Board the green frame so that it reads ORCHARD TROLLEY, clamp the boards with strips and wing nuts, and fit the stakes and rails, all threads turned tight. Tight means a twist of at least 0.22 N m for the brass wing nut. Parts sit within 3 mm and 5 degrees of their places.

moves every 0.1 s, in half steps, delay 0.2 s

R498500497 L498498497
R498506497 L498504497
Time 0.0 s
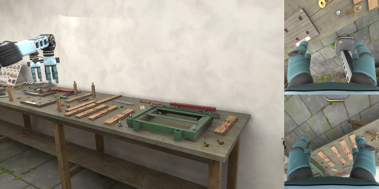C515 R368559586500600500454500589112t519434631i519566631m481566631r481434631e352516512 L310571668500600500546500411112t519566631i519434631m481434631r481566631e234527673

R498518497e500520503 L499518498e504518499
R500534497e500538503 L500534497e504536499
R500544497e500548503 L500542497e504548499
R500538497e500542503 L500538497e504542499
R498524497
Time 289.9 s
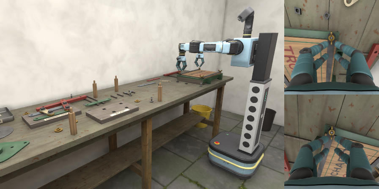C518 R661587782500600500588500452013t518485631i519515631m481515631r481485631e737528773 L599587723500600500424500565014t519515631i519485631m481485631r481515631e610528647

hold
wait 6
R506500508500502500500t500501500i500499500m500499500r500501500 L497502492t500498500i500504499m500504499r500496499
R512504517 L491506483t500496498i500508497m500508497r500492497
R516508526500506500500 L482510475t500499500i500501500m500501500r500499500
R519512529501506501500 L479514469t500501501i500498501m500498501
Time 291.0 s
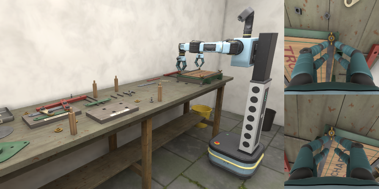C518 R661587783500600500587500451012t518486631i519514631m481515631r481486631e737529773 L598587722500600500424500565009t519513630i519488630m481488631r481512630e609529646

R516516524 L484518476m500496501
R512522514 L491522483
R506522505500502500500 L498522493
R504520501t500505500i500494500m500495500r500504500 L500520497t500494500i500505500m500505500r500496500
R501512499 L501512499m500505500
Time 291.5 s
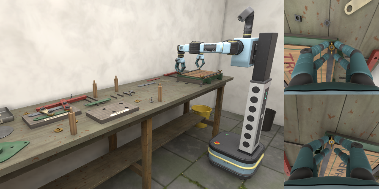C518 R664591788500600500586500449012t518486631i519514631m481514631r481486631e740530774 L595591718500600500424500565012t519514631i519486631m481486631r481513631e608530643

Rt500505500i500494500m500495500r500505500 Lt500494500i500505500m500505500r500495500
Rt500505500i500494500m500495500r500505500 Lt500494500i500505500m500505500r500495500
Rt500505500i500499500m500495500r500505500 Lt500499499i500501500m500505500r500495500
Rt500502499i500497498m500498499r500501499 Lt500495497i500506497m500506497r500494497
Rt500509495i500485492m500487493r500513493 Lt500487493i500519490m500518490r500482490
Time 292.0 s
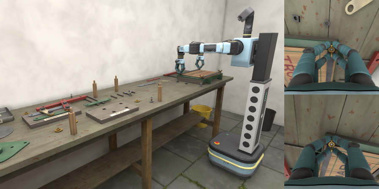C518 R664592788500600500586500448001t518492632i519509632m481509632r481491632e739531774 L594593718500600500424500565001t519508632i519491632m481491632r481508632e608531643

Rt500517490i500473484m500475485r500524486 Lt500479489i500529482m500528482r500472482
R501500499500506500500t500521487i500467478m500469479r500530480 L501498499501506501500t500478488i500530480m500530480r500470480
R501498499500538500500r500529481 L501498499501540501500
R501498499500576500500 L501498499500578500500t500480488i500530480
R501498499500600500500 L501498499500602500500
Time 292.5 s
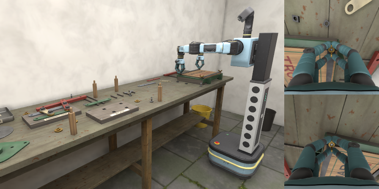C518 R664593788500600500583500444000t518494630i519507631m481507631r481493630e739531774 L594593718500600500428500569000t519506631i519492631m481493631r481507630e608531642

R501498499501604501500 L501498499500606500500
R501498499501598501500 L501498499500600500500
R501498499500590500500e496492499 L501498499500592500500e500494506
R501498499500580500500 L501498499500582500500
R501498499500570500500 L501498499501574499500
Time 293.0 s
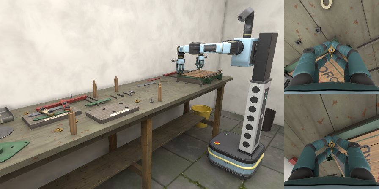C518 R664593788500600500527500404000t518493630i519507631m481507631r481493630e740531774 L595593718500600500491500600000t519506630i519492631m481493631r481507630e608531643

R500498500500560500500 L501498499501564499500
R500498500500552500500 L501498499500552500500
R500498500500534500500 L501498499500534500500
hold
hold
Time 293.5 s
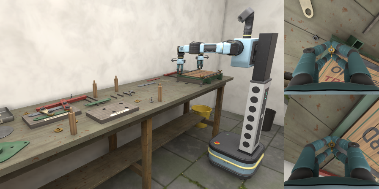C518 R664593788500600500485500401000t518493630i519506631m481507631r481494630e739530774 L595593718500600500535500594000t519506630i519492631m481493631r481507630e608531643

Ri500470479r500527482
hold
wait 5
R500498500500544500500 L500496500500540500500
R500498500500584500500 L500496500500576500500
R500498500500596500500 L500496500500586500500
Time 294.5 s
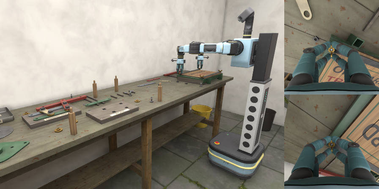C518 R664593788500600500478500402000t518493630i519506631m481507631r481494630e739530774 L595593718500600500541500591000t519506630i519492631m481493631r481507630e608531643

R501496501501578501500 L501496501500570500500
R501496501501548499500i500471481m500469479r500526483 L501496501500542500500
hold
hold
Ri500473482m500467478r500524484 Lt500481490m500529480r500471480
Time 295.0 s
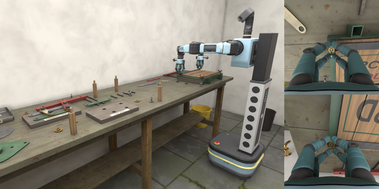C518 R664593787500600500435500424000t518491631i519505630m481509631r481495629e739530774 L595593718500600499576500565000t519506630i519492631m481493631r481507630e608531643

hold
hold
R501498501501510501500 L500496500503542500500
R501498501501520501500 L500496500501582499500
R501498501500526500500 L501496501500610500500
R500498503500528500500 L501496501500612500500
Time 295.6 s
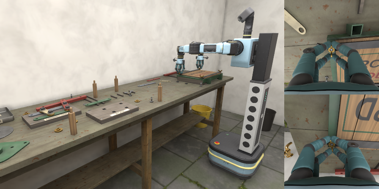C518 R664593787500600500433500426000t518491631i519504630m481509631r481495630e739530774 L595593718500600500583500555000t519506631i519493631m481493630r481507630e608531643

R500498503500526500500 L501496501500606500500
R501498501500524500500i500475483m500467477r500523485 L501496501500598500500
R501498501500522500500 L501496501500586500500
R500498503500520500500 L501496501500578500500
R500498503500518500500 L501496501500566500500e502494504
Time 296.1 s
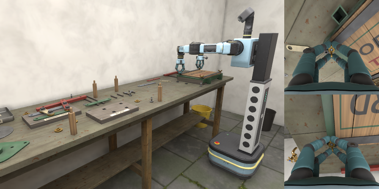C518 R664593787500600500421500438000t518490631i519503630m481510631r481496629e739530774 L594593718500600500598500482000t519506631i519493631m481493630r481507630e608532643

R500498503500516500500i500477485m500465477r500521486 L501496501500556500500
L501496501500536500500
Ri500475482m500467479r500526482 L501496501500520500500
hold
hold
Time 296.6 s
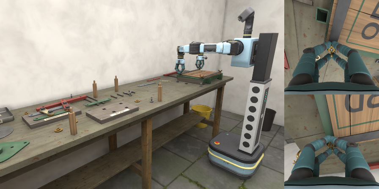C518 R664593787500600500416500446000t521493630i519501629m481510631r481496629e739530773 L594593718500600500583500445000t519506631i519492631m481493630r481507631e608531643

hold
R503498506 Lt500485492i500524485m500523486r500476485
Lt500495498i500509496m500508496r500491496
Lt500501500i500499500m500499500r500501500
Lt500503500i500497500m500497500r500503500
Lt500505500i500495500m500495500r500504500
Lt500509500i500491500m500490500r500508500
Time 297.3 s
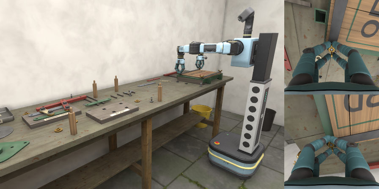C518 R664593787500600500415500447000t521492630i519501629m481510631r481496629e739530773 L594593718500600500582500443003t519509631i519490631m481491631r481510631e608531643

Li500493500m500493500
Li500496500r500505500
Lt500501500
hold
hold
L503492500
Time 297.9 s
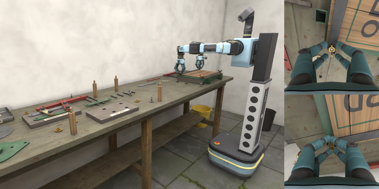C518 R664593787500600500415500447000t521492630i519501629m481510631r481496629e739530773 L594593718500600500582500443018t519517631i519483631m481483631r481517631e608531643

L503484500
L503472500
L501466501r500499500
L503458503t500496499i500505498m500504499r500494498
L504456504500492500500t500498500i500502500m500502500r500498500
L504464504500462500500t500497499i500505499m500504499r500495499
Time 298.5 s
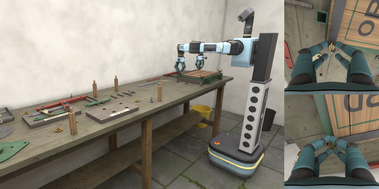C518 R664593787500600500415500447000t521492630i519501629m481510631r481496629e739530773 L594587718500600500582500443014t519515631i519485630m481485630r481515630e608529643

L504478504500426500500t500501501i500498501m500499501r500501501
L506490505500396500500i500499501m500499501
L507496507500378500500
L509498508500370500500
L509498508499366501500
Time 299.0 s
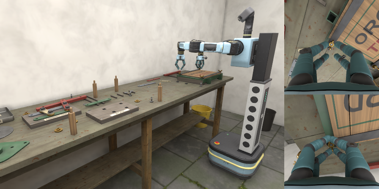C518 R664593787500600500415500447000t521492630i519501629m481510631r481496629e739530773 L595583719500600500600500501015t519516632i519485631m481485631r481515631e609527644

L509498508499366501500e505492510
L509498508500366500500
L506498508500364500500
L506500508500364500500
L507500510500364500500
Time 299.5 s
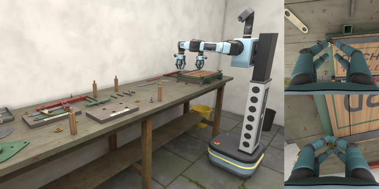C518 R664593787500600500415500447000t521492630i519501629m481510631r481496629e739530773 L596583721500600500563500578015t519516632i519485631m481485631r481515631e609526645

L509500508500366500500
L509500508500366500500
L507500507500368500500
L507500507500376500500
L506502505500388500500
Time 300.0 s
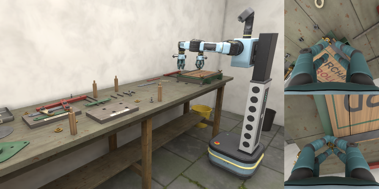C518 R664593787500600500415500447000t521492630i519501629m481510631r481496629e739530773 L597583722500600500471500596015t519516632i519485631m481485631r481515631e610526647

L506508505500408500500
L504514504500430500500
L504516504500458500500
L504516501500478500500
L504512501
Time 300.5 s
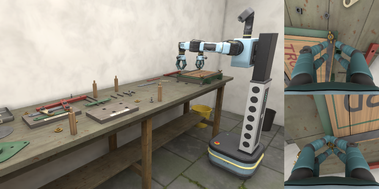C518 R664593787500600500415500447000t521492630i519501629m481510631r481496629e739530773 L598585723500600500420500560015t519516632i519485631m481485631r481515631e610527647

hold
hold
hold
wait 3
L501500501
hold
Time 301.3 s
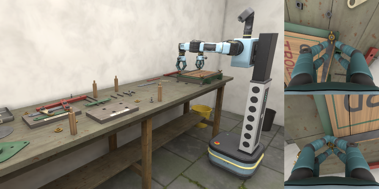C518 R664593787500600500415500447000t521492630i519501629m481510631r481496629e739530773 L598587724500600501418500557015t519516632i519485631m481485631r481515631e610528648

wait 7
L498502493499500501500t500498500i500501500m500501500r500499500
L491504483499498501500
L485508472e494494480
L481512468499496501500e492498479
L486518474
L492522485
